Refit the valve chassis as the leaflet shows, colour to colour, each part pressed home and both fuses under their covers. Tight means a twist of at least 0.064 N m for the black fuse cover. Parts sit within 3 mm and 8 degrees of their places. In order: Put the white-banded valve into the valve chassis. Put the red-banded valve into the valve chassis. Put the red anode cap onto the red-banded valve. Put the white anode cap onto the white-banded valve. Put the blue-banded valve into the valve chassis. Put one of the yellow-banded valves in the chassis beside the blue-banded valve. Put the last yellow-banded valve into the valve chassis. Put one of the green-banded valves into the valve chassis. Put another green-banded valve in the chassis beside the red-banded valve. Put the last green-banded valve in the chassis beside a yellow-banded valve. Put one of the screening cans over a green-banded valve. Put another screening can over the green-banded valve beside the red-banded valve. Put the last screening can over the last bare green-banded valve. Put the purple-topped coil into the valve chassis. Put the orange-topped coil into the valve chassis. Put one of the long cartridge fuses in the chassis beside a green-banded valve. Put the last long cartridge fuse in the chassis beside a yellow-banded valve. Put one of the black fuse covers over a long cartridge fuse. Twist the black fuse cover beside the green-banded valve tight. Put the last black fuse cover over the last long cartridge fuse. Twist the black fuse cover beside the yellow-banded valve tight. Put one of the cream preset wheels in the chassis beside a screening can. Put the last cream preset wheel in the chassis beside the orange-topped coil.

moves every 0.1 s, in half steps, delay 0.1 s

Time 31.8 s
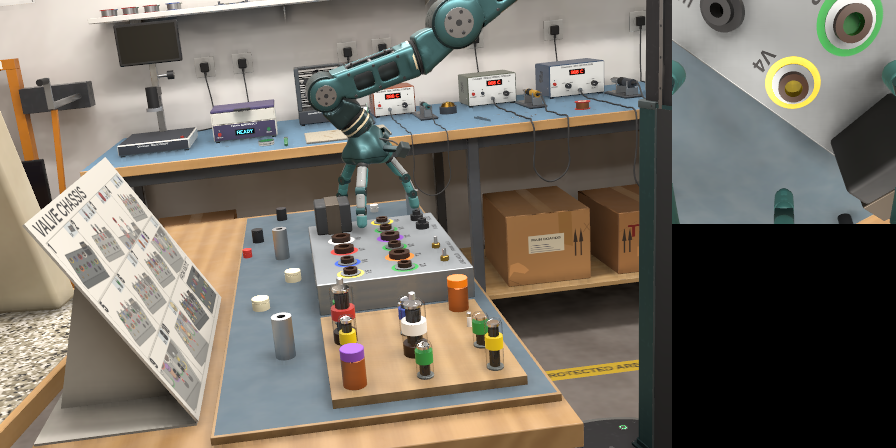C515 R508588611500600500403500474148t500416653i573542653m427542653e552506612

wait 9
R500498500500498500500
R499488498500490497500
R497474497501480492500t500503500i498499500m502499500
R492452493502468486500t500508500i493496500m507496500
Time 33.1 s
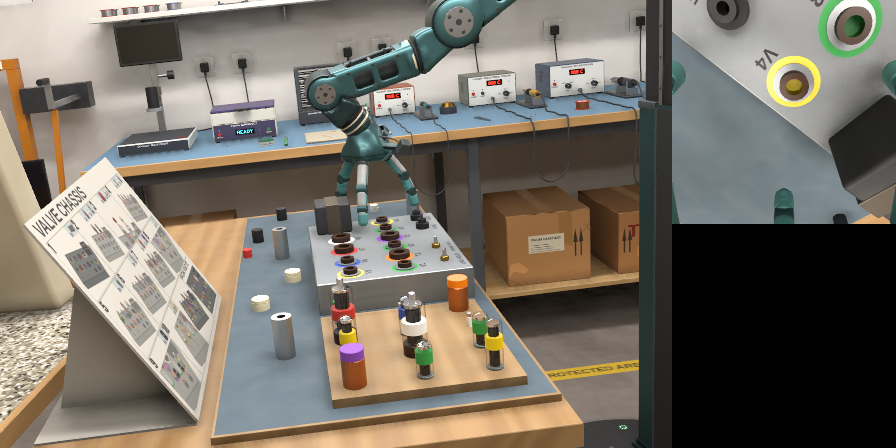C515 R508587611502600500405502469148t500416653i573542653m427542653e552506612

R486434486502468486500t500512500i490494500m510494500e461420477
R469432474500496500500t500510500i491495500m509495500e468426482
R454440465500530516500t500508500i491495500m509495500e477446490
R450456466499552521500t500505500i491495500m509495500e489470499
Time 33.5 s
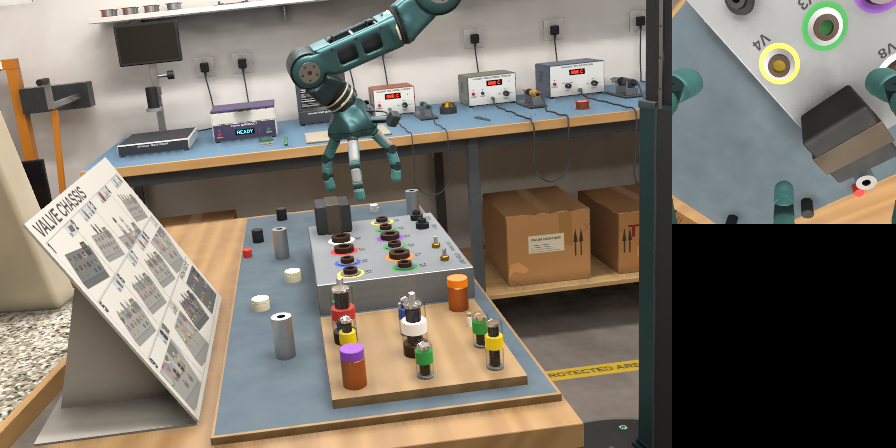C515 R502573607505600501408504460126t500429653i562536653m438536653e544491608

R456474474498558520500t500505500i491495500m509495500e492482506
R464482480497558515500t500506500i491495500m509495500e499506511
R472484484496554511500t500507500i491495500m509495500e506526511
R480488485495554507500t500508500i490494500m510494500e508528514
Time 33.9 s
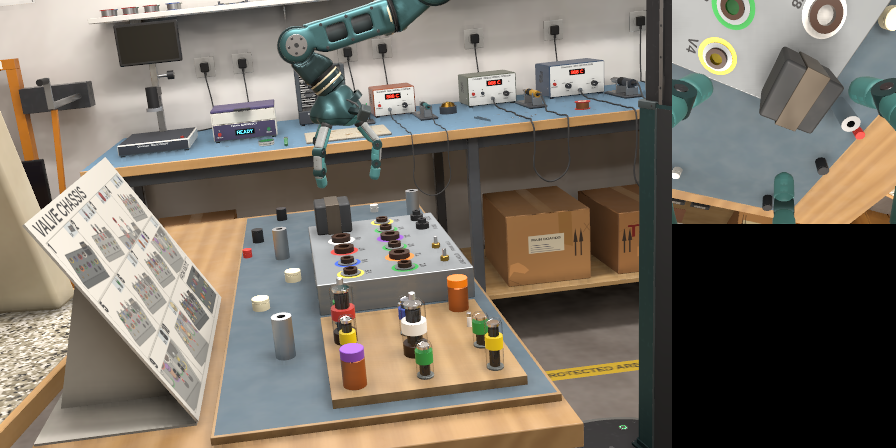C515 R493567601492600501400492502105t500436653i551530653m449530653e542487608

R483486485493560503500t500508500i490494500m510494500e507522515
R489484486492564499500t500508500i490494500m510494500
R497482487491564495500t500508500i490494500m510494500
R505484491490564488500t500508500i489494500m511494500
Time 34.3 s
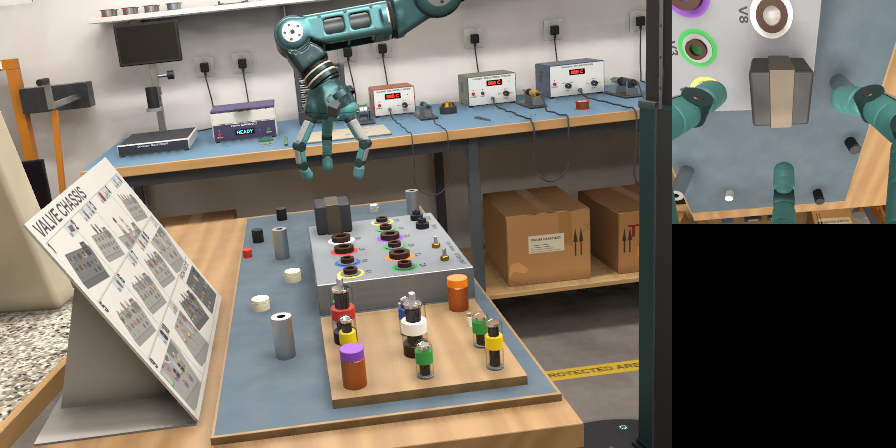C515 R490564598491600500412492546080t500446653i539523653m461523653e544492611

R513486494489562483500t500510500i489494500m511494500
R516496513494558487500t500512500i495497500m505497500
R519514546505554496500t500512500i495497500m505497500
R520510553508554501500t500513500
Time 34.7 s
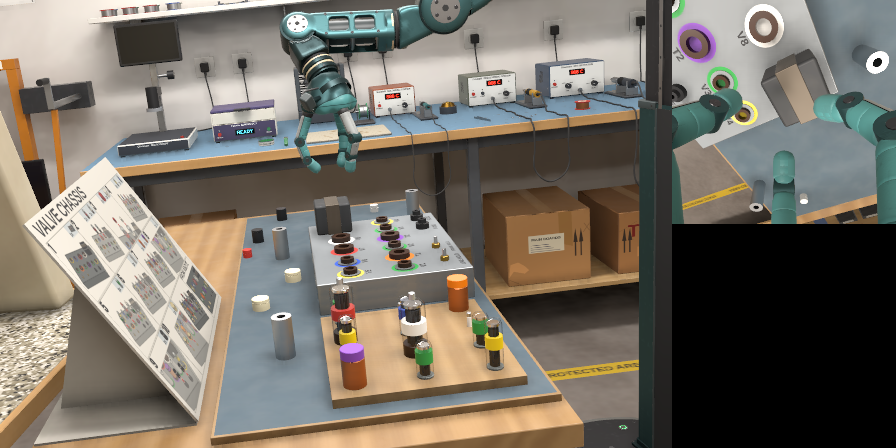C515 R493562599500600498441502581056t500459653i529517653m471517653e547499615

R525490534503558500500t500509497i486492495m514492495
R530472515496564498500t500502500i499499500m501499500
R536470507493566495500t500501500i502501500m498501500
R533476509495562497500
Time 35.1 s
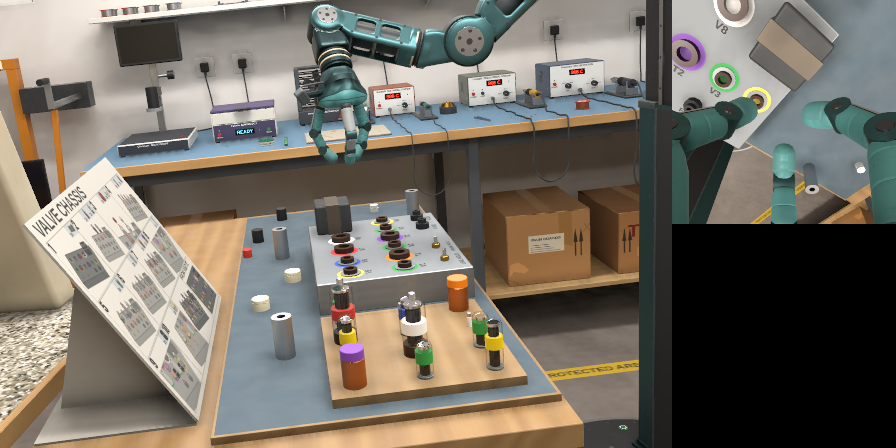C515 R499559606500600499483501599039t500468652i522513651m478513651e559515621

R528486516499556498500
R522494521503546497500
R513500523506536501500
R507502518506522501500
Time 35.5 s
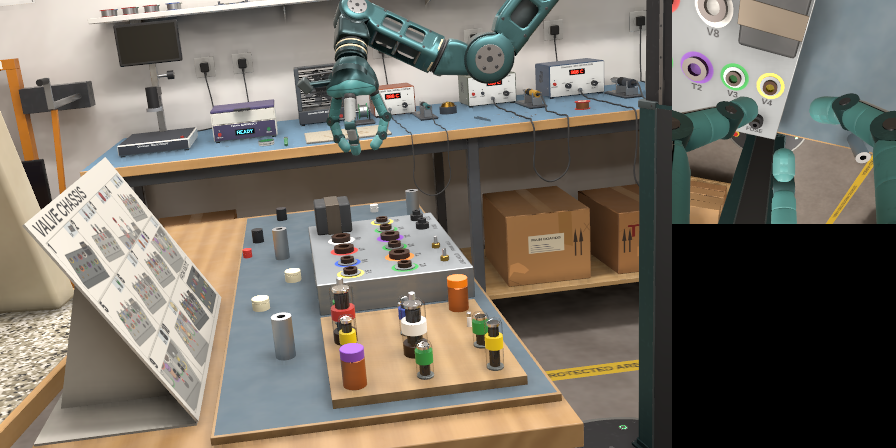C515 R505556609501600498522502598045t500469652i527515652m473515652e568524622

R503502507503508500500
hold
R499500498500500500500
hold
B500500502
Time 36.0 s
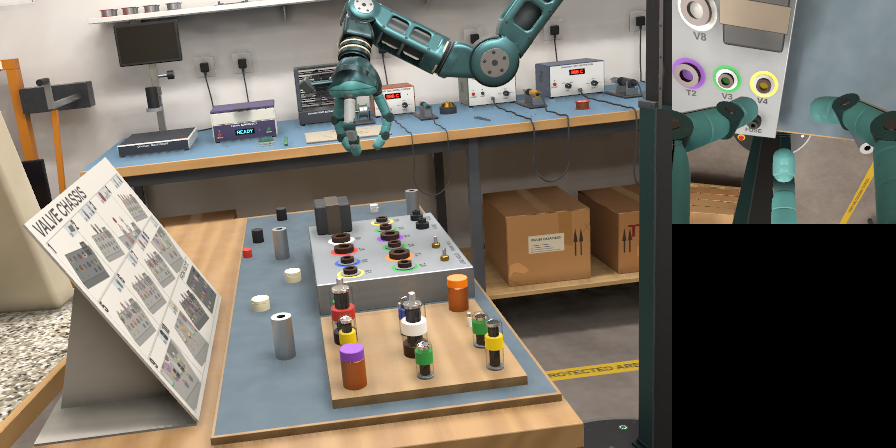C515 R505557611500600500529500596045t500469652i527515652m473515652e570526623

B500500509
B501500519
B502500530
B502500539
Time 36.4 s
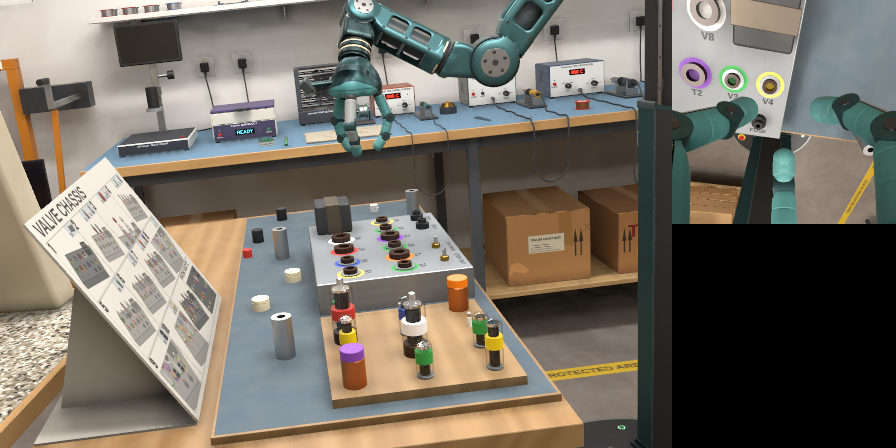C515 R505557609500600500527500596045t500469652i527515652m473515652e570526621

B502500548
R500500497 B502500555
B503500562
B503500568
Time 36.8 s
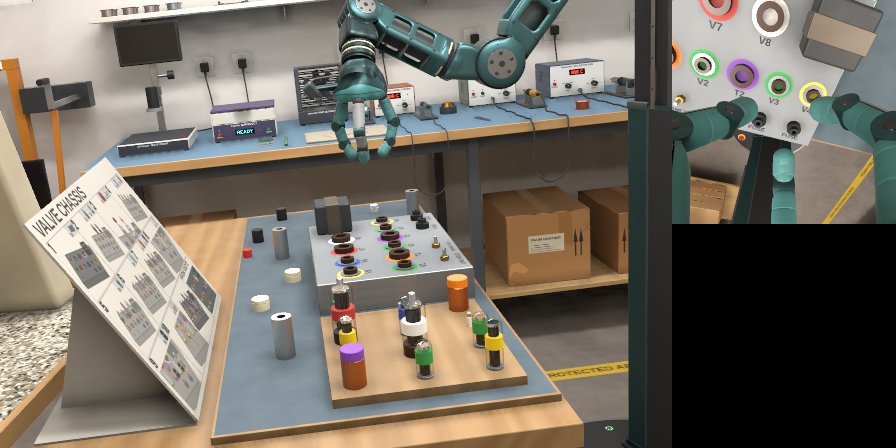C515 R508557588500600500512500599045t500469652i527515652m473515652e570526610

B503500573
B504500577
R502500499 B504500578
B504500579
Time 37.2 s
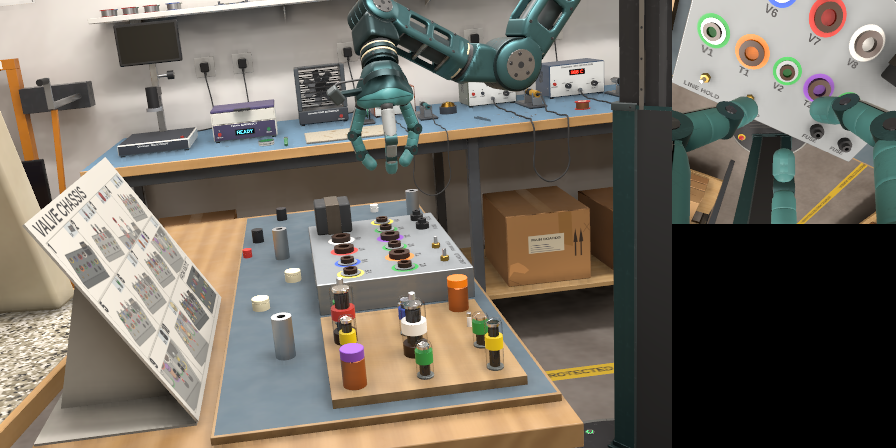C515 R517557559500600500490500600045t500469652i527515652m473515652e573526595

B504500580
B504500579
B503500576
B503500571
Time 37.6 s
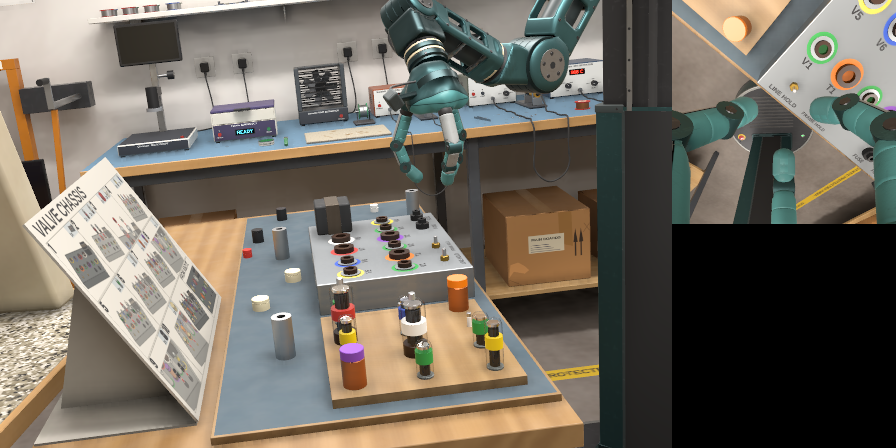C515 R535557530500600500467500594045t500469652i527515652m473515652e581526578

B503500566
B503500560
B502500553
B502500544
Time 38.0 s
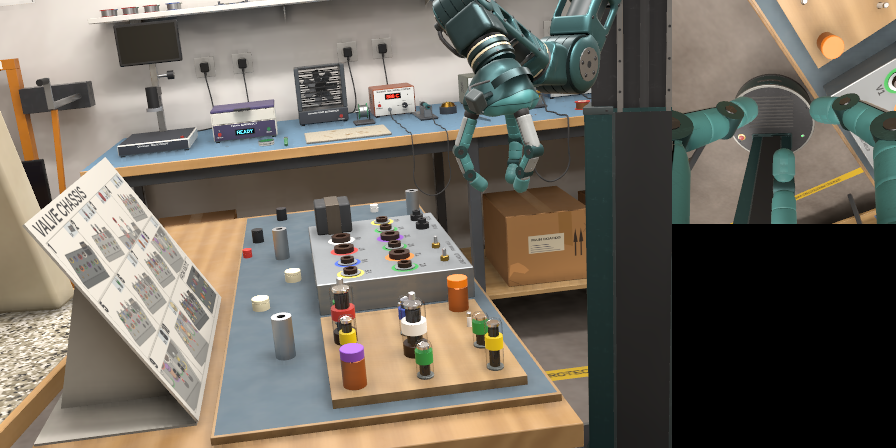C515 R555557510500600500448500585045t500469652i527515652m473515652e590526567

R498500501 B502500535
B502500525
B501500516
R497498503
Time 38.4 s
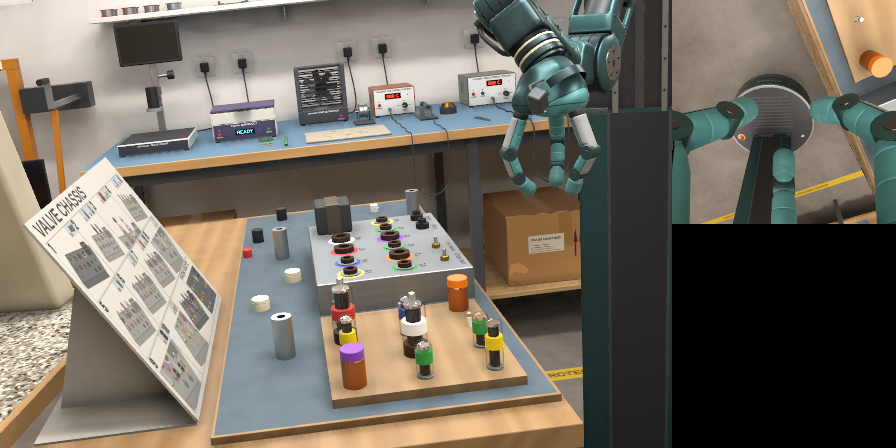C515 R567557501500600500439500579045t500469652i527515652m473515652e596526561

R497498503 B505500492
B513500476
B522499461
R495504494 B530499448
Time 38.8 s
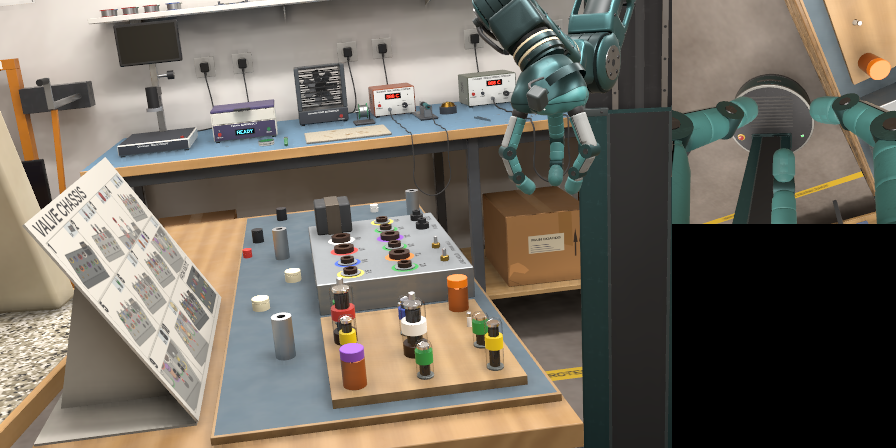C515 R564556501500600500440500580045t500469652i527515652m473515652e594526559

R493506495 B537498439
R495504497 B540498434
B540498432
B539498433
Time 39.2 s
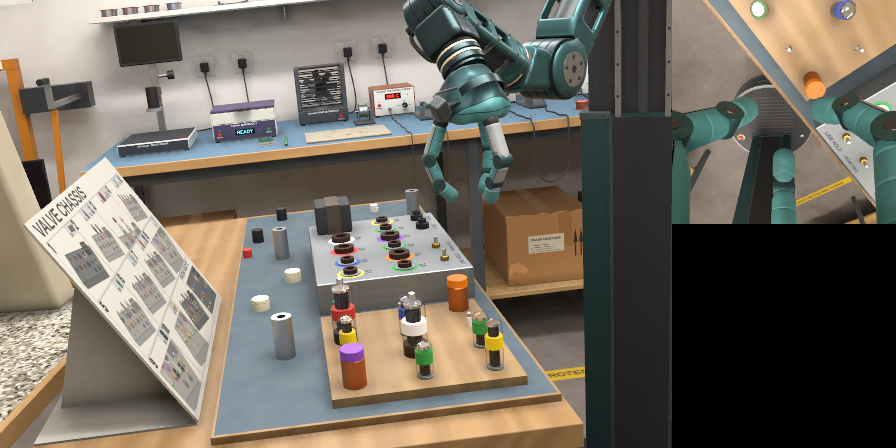C515 R537557501500600500456500590045t500469652i527515652m473515652e577526554

B536498438
B530498448
B522499462
B513499479
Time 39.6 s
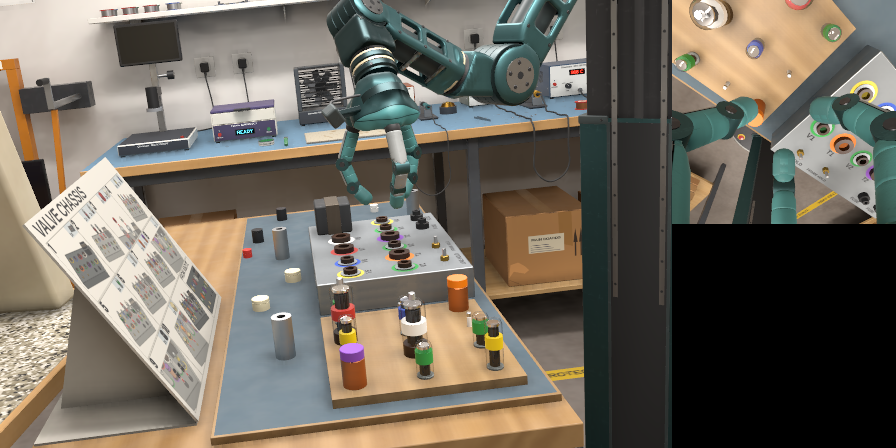C515 R510557508500600500473500596045t500469652i527515652m473515652e559525553

R506496501 B505500492
R508496501
hold
hold
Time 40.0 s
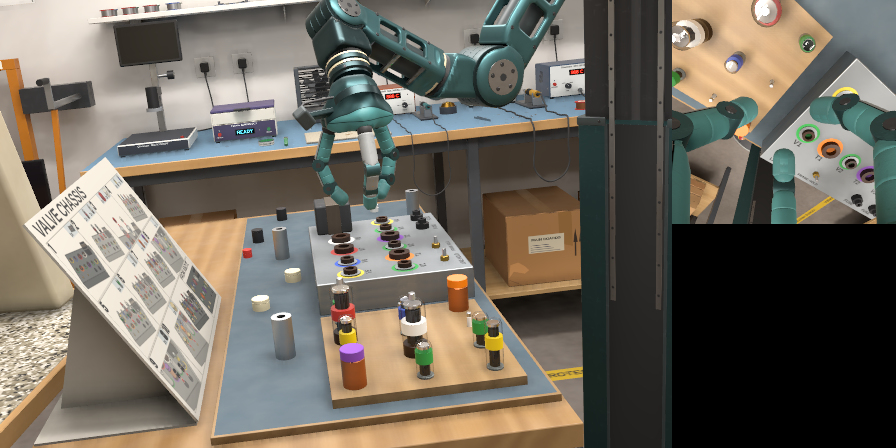C515 R504557510501600500477500597045t500469652i527515652m473515652e556525552

hold
R501502482
R508500465
R517498445
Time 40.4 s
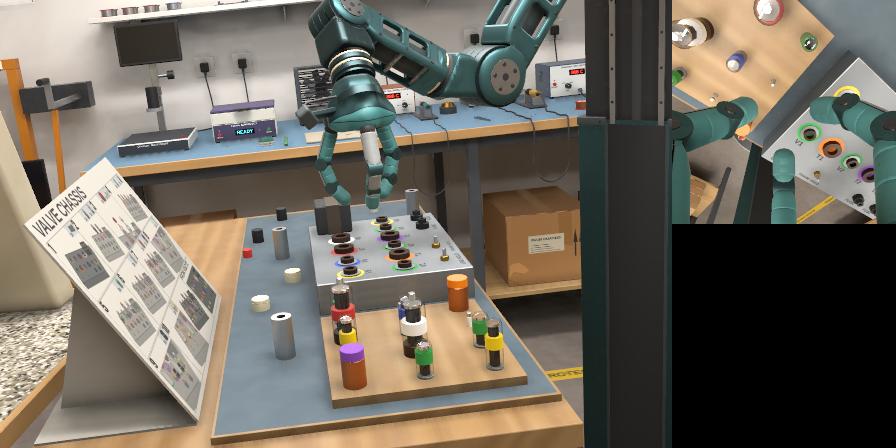C515 R505557508500600500477500597045t500469652i527515652m473515652e556525552

R522500428
R523506417500502500500
R522514416
R518532427
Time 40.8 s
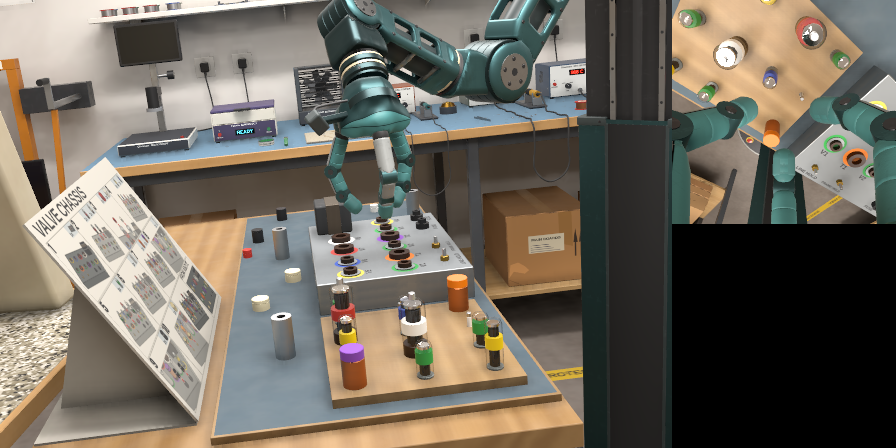C515 R509557494500600500478500597045t500469652i527515652m473515652e557523544

R515548442
R510562461
R506568479
R504558492498502501500
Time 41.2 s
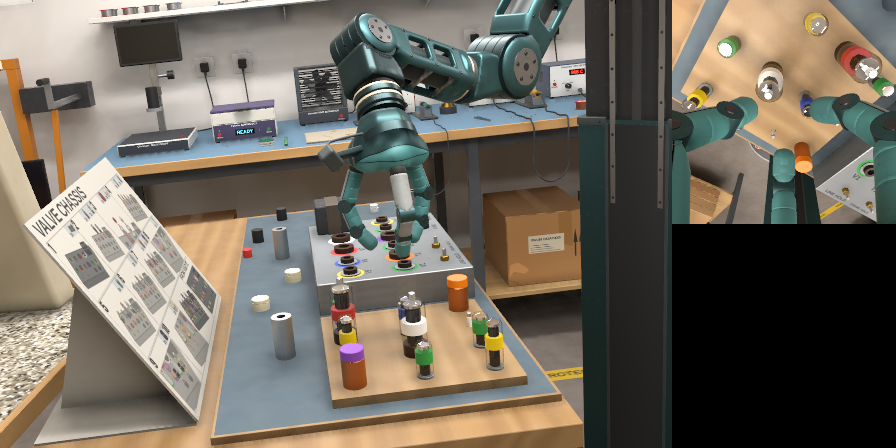C515 R513567480501600501478500598045t500469652i527515652m473515652e559521538

R500542497
R500522500
hold
hold
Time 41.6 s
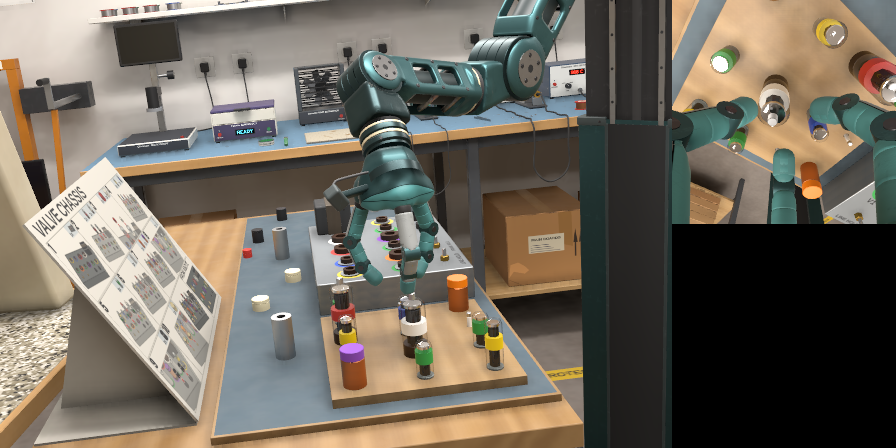C515 R513577479500600500479500598045t500469652i527515652m473515652e560522538

hold
R503514500
R507530499
R512542498
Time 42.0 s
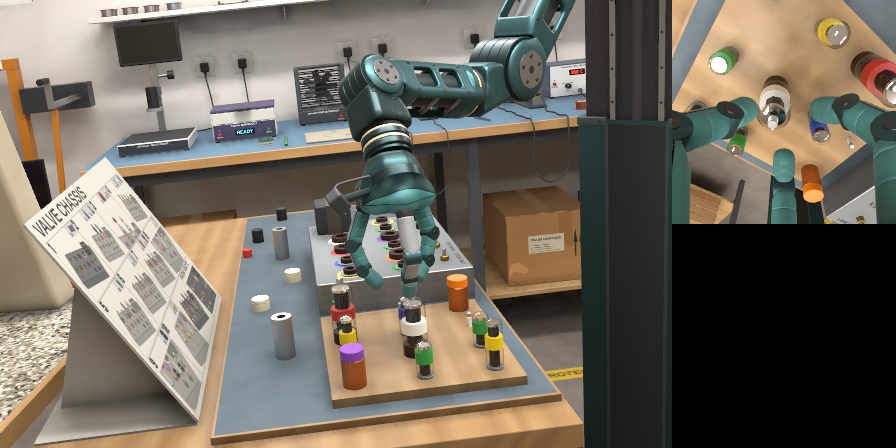C515 R514579479500600500479500598045t500469652i527515652m473515652e560523539

R512546498t500502500i498499500m502499500
R510538497t500505500i496498500m504498500
R507526497
R504512499t500505500i496498500m504498500
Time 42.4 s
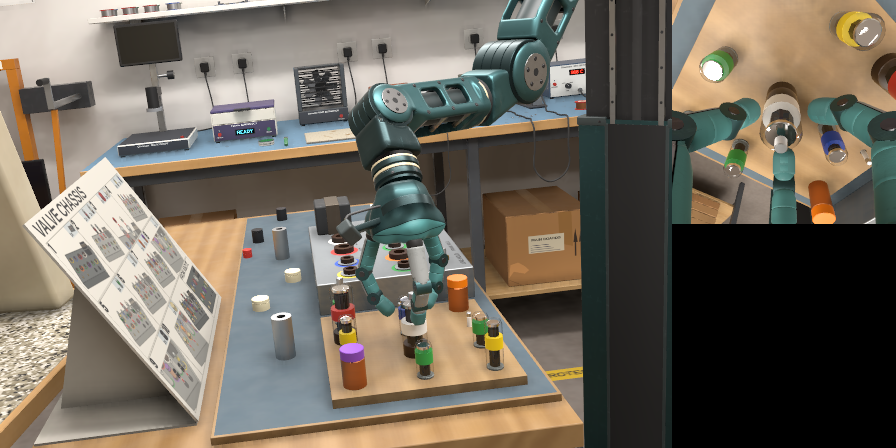C515 R516587479500600500479500598040t500472652i525514652m476514652e562524539

Rt500505500i496498500m504498500
Rt500505500i496498500m504498500
Rt500505500i496498500m504498500
Rt500499500i496498500m504498500
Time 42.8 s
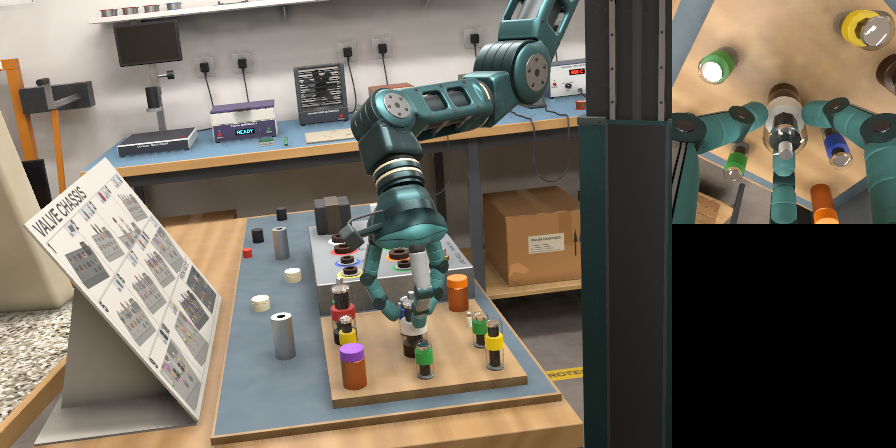C515 R516588479500600500479500598030t500478653i521512652m479512652e562524539

Rt500505498i494496497m506496497
R500498500t500515493i482490490m518490490
R500482500t500524488i472484482m527484482
R498462501t500525486i471483480m529483480
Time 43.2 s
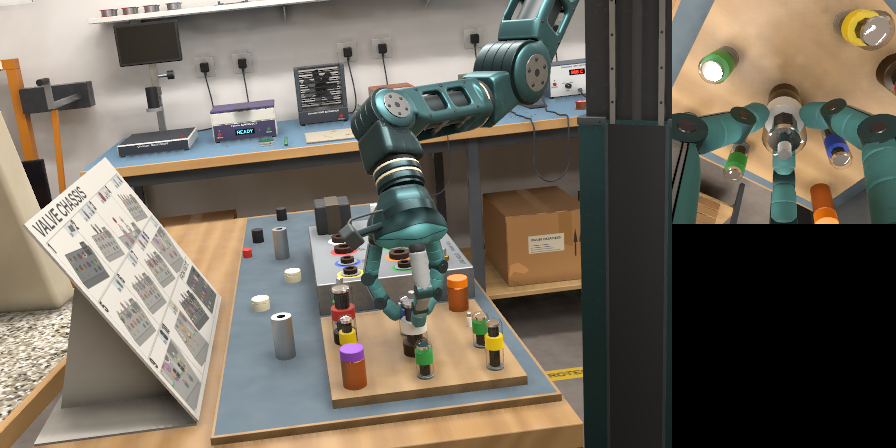C515 R516588479500600500479500598026t500479652i519511652m481511652e562524539

R498436507500502500500
R497416515500504500500
R492418535500506500500
R487432557502506499500i471483480
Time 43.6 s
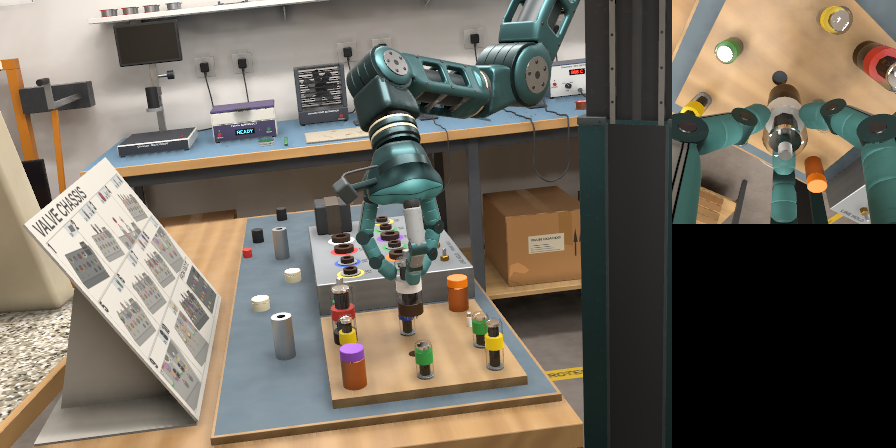C515 R516573481500600499480501598025t500480651i519511652m482511651e563525540

R481458582502508499500
R477482598502508499500
R476496607502508499500
R476498607502508499500
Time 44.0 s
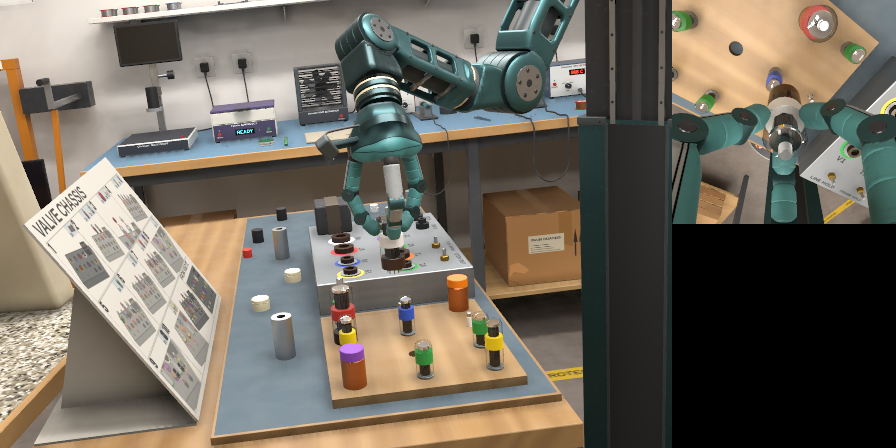C515 R511565499500600500486500599025t500480651i519511652m482511651e562528548

R476500607502510499500
R476500607500510500500
R476502607500510500500
R474500608503510500500
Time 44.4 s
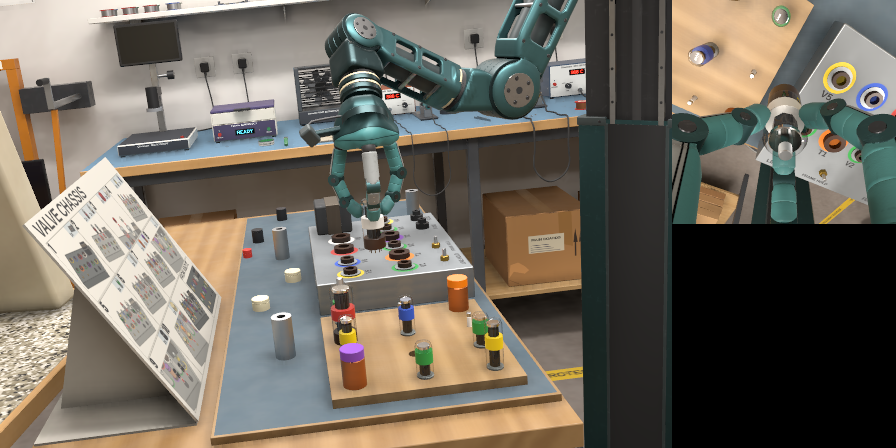C515 R506565523500600499493501600025t500480651i519511652m482511651e563532559

R474500608503510500500
R476500607502508499500
R476500607502508499500
R474500605502510499500
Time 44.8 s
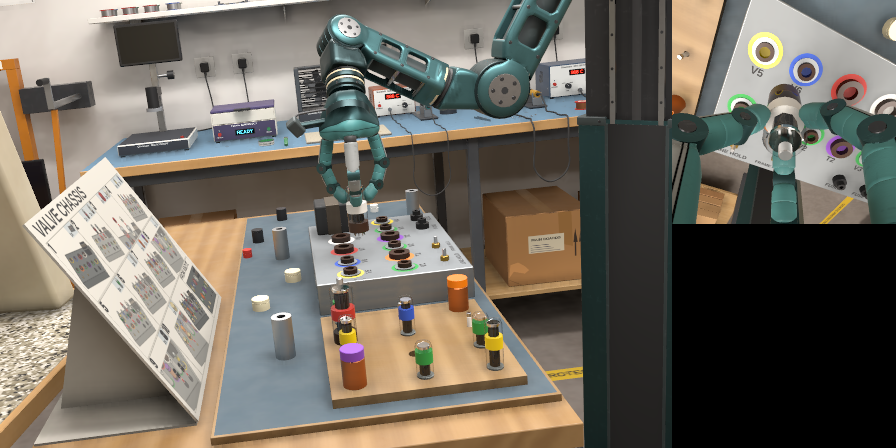C515 R500565547500600499500501600025t500480651i519511652m482511651e562532569

R476500604500514500500
R476500604501516502500
R478502597
R480504583
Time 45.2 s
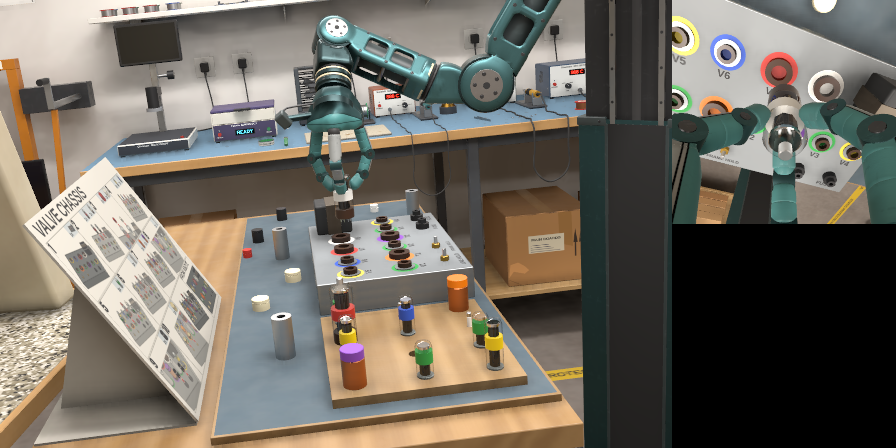C515 R495565570500600499510501599025t500480651i519511652m482511651e559531579

R486508555
R494512531502498499500
R499508511
hold
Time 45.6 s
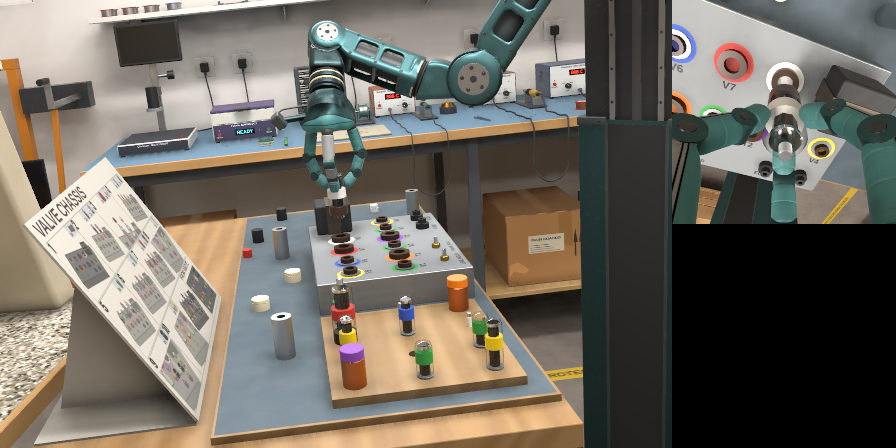C515 R493567581500600500510500600025t500480651i519511652m482511651e556528585

hold
hold
R499528498
R496554498501500502500
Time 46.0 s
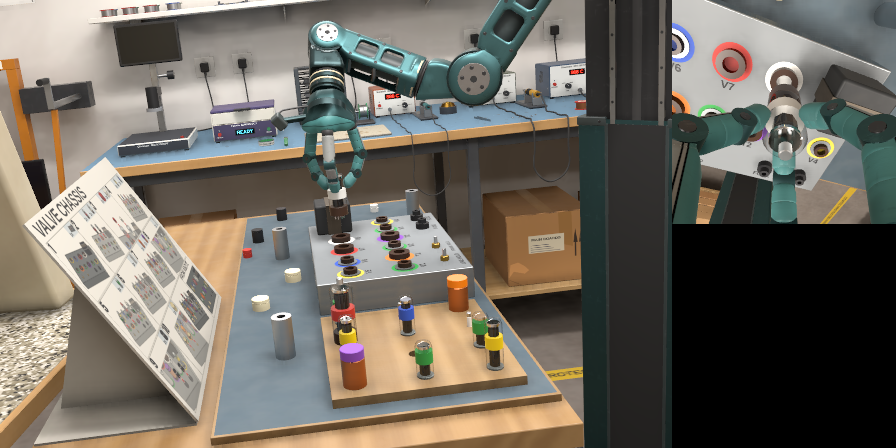C515 R492568581500600500510500600025t500480651i519511652m482511651e556528585

R499546498
R500526500
R500518500
R501520502
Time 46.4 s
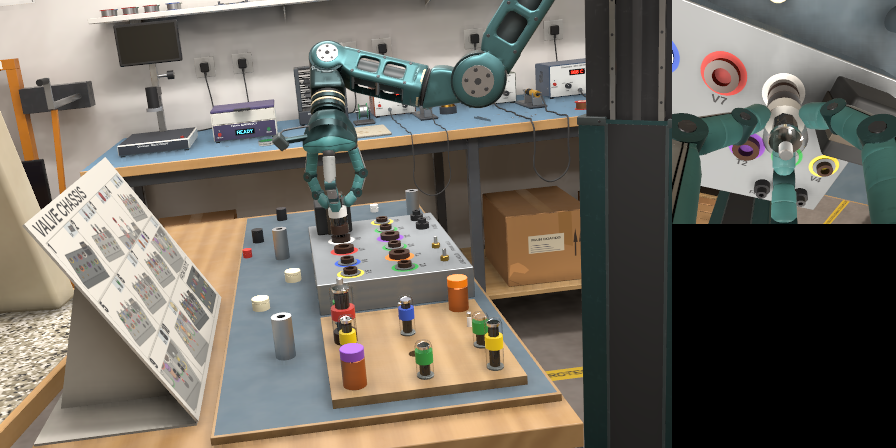C515 R492576581499600500509500600025t500480651i519511651m482510651e558529584

R500528500
R500534500
R500532500
R500528500
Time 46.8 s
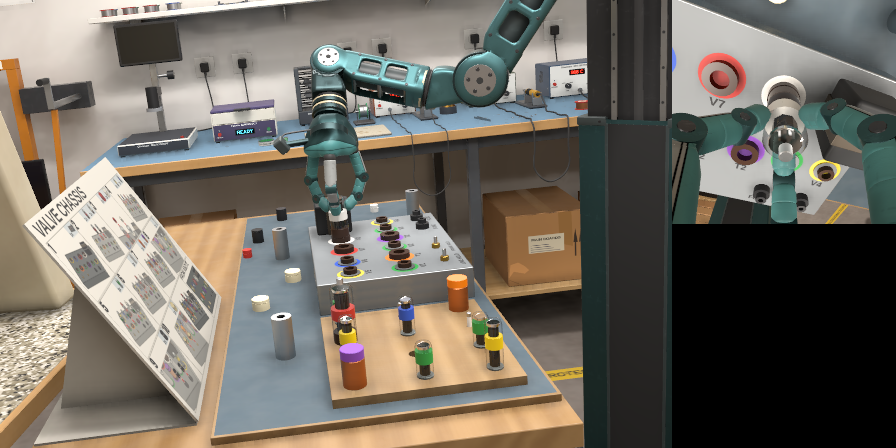C515 R492577581499600500509500600025t500480651i518511651m482510650e558529584

hold
hold
R498514501
R500502500t500518492i478487487m522487488
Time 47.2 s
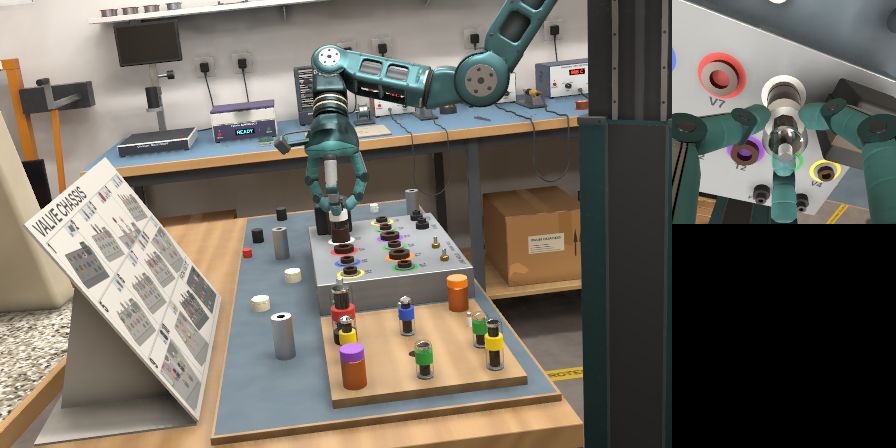C515 R492577581498600500509500600025t500480651i518511651m482510650e558529584

R498500501499500498500t500506498i492495497m508495497
Rt500499500i499500500m500500499
R500502500500500500500i501500500m499500500
Rt500499499i501501499m499500499
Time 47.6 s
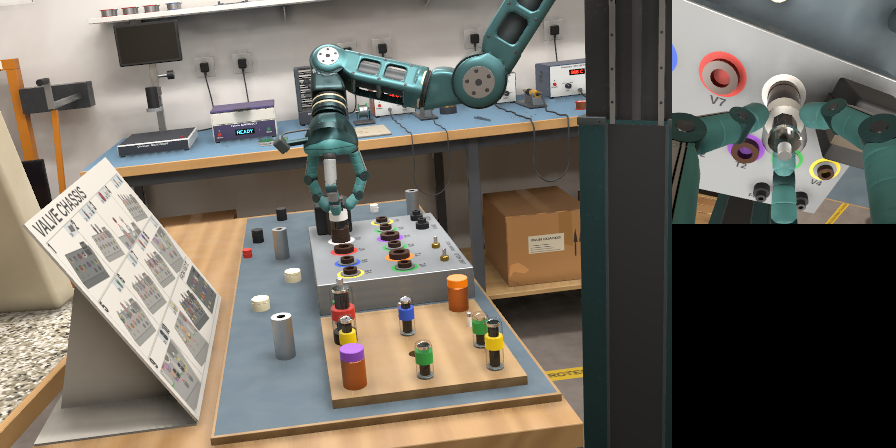C515 R492577581499600500509500600027t500478652i519511652m481511651e558530584

Rt500499500i501501500m499501500
Rt500497500i502501500m498501500
Rt500497500i502501500m498501500
Rm498501500
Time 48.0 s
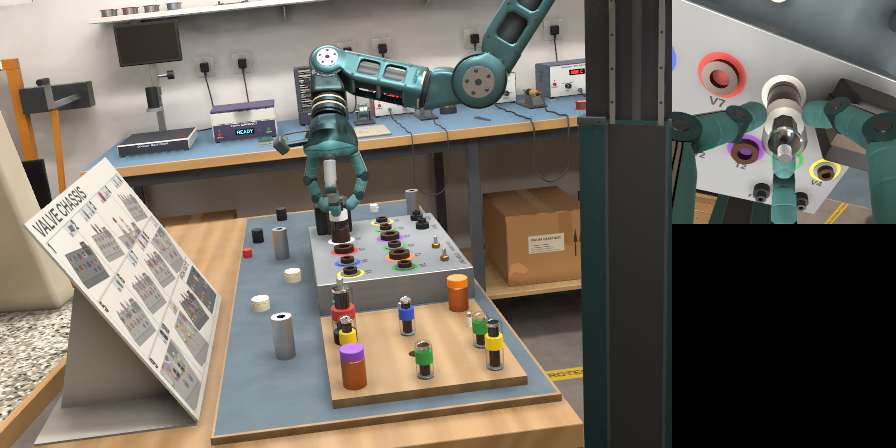C515 R492578581500600500509500600033t500476651i521512652m478512651e558530584

hold
R500496500t500498501i502501501m498501501
R500480500t500498501i502501501
R500462500t500496501i504502501m497502501
